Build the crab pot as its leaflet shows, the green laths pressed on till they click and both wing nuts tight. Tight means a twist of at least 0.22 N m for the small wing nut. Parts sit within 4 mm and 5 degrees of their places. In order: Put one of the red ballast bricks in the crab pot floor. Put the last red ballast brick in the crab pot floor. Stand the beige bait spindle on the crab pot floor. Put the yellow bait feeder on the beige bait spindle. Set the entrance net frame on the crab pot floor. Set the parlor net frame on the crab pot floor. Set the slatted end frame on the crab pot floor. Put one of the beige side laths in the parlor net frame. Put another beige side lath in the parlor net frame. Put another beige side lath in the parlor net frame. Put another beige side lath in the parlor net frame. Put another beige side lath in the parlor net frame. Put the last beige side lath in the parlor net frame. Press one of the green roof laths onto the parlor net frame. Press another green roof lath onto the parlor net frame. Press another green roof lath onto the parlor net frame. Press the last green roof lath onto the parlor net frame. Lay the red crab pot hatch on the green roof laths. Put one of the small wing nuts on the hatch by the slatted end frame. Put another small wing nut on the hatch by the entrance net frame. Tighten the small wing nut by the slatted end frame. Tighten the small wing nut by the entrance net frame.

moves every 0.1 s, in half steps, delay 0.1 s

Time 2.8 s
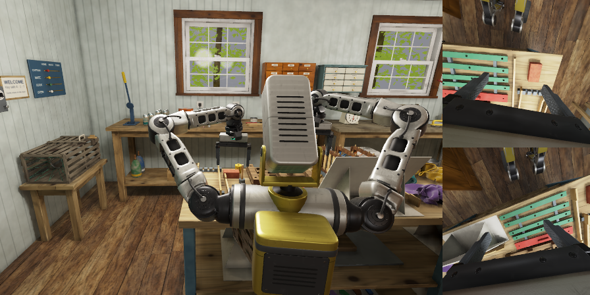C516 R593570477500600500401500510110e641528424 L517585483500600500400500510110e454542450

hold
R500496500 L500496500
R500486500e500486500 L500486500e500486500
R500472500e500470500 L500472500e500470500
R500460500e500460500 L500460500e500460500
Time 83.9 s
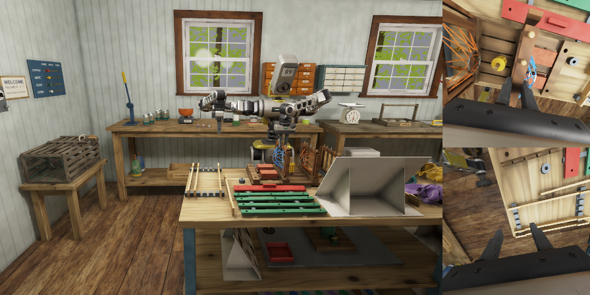C516 R501578607500600500504500400056e478545672 L594595585500600500400500496019e657525618

L500510500
L500508500
L500508500
L500508500500500500517
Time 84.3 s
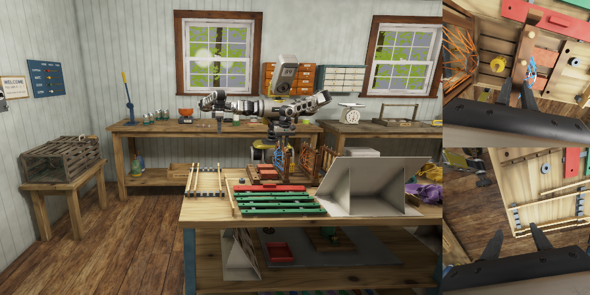C516 R501578607500600500504500400056e478545672 L594598585500600500400500496019e656526618

hold
hold
hold
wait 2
L500484500
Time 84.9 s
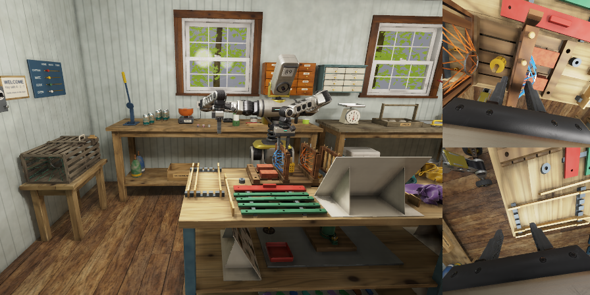C516 R501578607500600500504500400056e478545672 L594598585500600500400500496036e656527618

L504464501
L527446503
L557440506
L592448508
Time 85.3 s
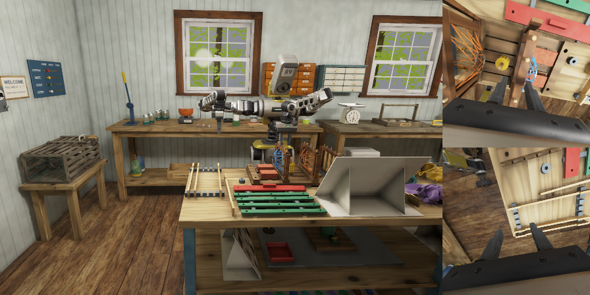C516 R501579607500600500504500400056e478545672 L600588586500600500400500496036e663521620

L617462511501500499508e603466529
L627476512e608476536
L629486512e608490541
L629494512e607500546
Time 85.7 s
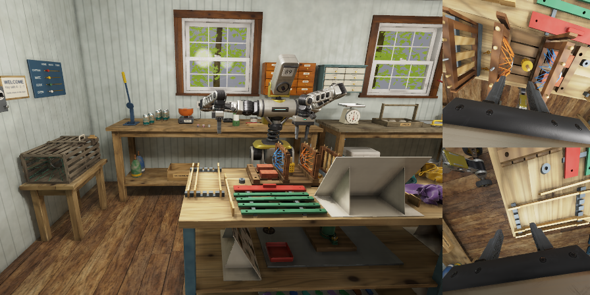C516 R501579607500600500504500400056e478545672 L627582588500600500400500496044e687516627

L631500510e602508552
L629506512
L627514512
L610522510
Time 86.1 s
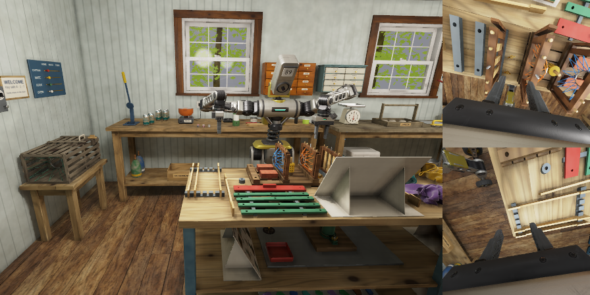C516 R501579607500600500504500400056e478545672 L652582590500600500400500496044e704518636

L587532508
L551536503
L518532500
L503520500499500499500
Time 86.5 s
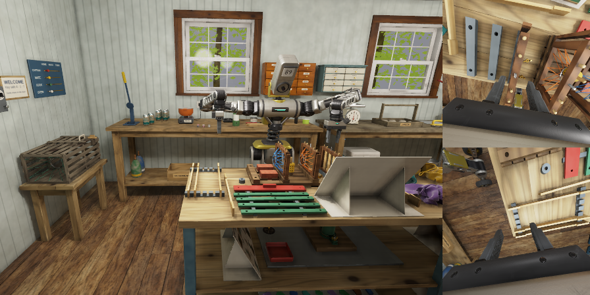C516 R501578607500600500504500400056e478545672 L668589591500600501400500496044e716524644

hold
hold
hold
L500512500500500500494
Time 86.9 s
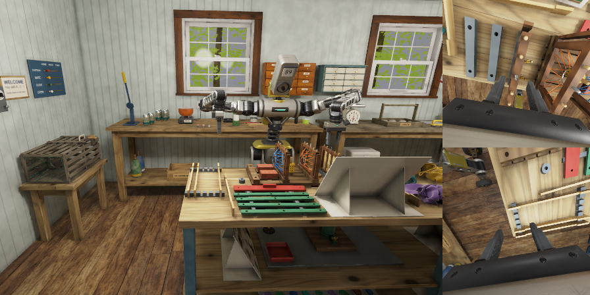C516 R501578607500600500504500400056e478545672 L668591591500600500400500496044e716525644

L501524501e500502497
L501532501501498501500
L500534500
L500536500500500500500
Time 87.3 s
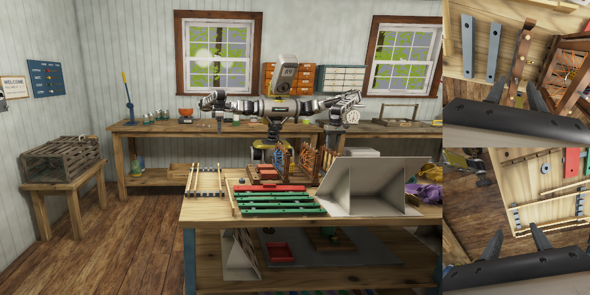C516 R501578607499600500504500400056e478545672 L668596591500600501400500495044e716526643

L500534500
L499530501
L499526501
L500514500
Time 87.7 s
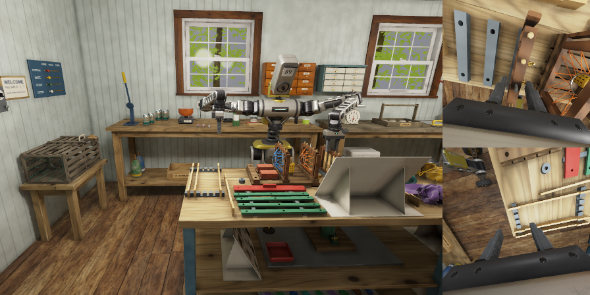C516 R501579607499600500504500400056e478545672 L668603592500600500400500495038e716529642

hold
hold
L500500500500500500462
hold
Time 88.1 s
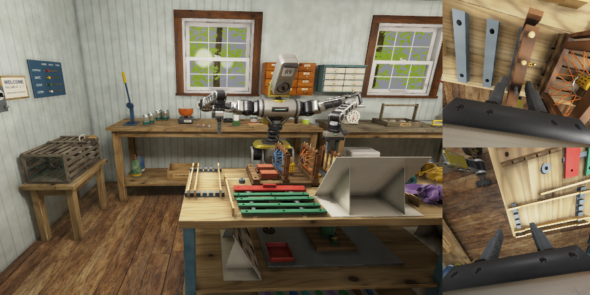C516 R501578607500600500504500400056e478545672 L668605592500600500400500495037e716529641

hold
hold
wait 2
L500482500
L500464500
